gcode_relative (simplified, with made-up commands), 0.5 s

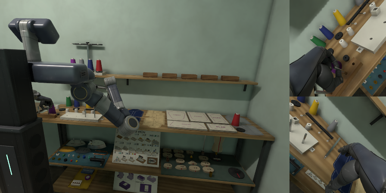R 381 -251 157, 9 2 -100, 98 20 9, 96, tips 15 -12 123, 21 106 124, 4 106 125, -13 107 122, -28 104 102. L 434 300 68, 7 -3 -100, -93 36 -8, 0, tips 18 -35 106, 19 -53 108, 7 -43 64, -10 -41 58, -21 -38 54. Base. Camera -630 -589 522, 96 9 -27, 10 -99 3

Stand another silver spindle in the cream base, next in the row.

T2 G91 G1 X1.8 Y-24.1 Z48.4 A0.0 B0.0 C-1.2 S0.0
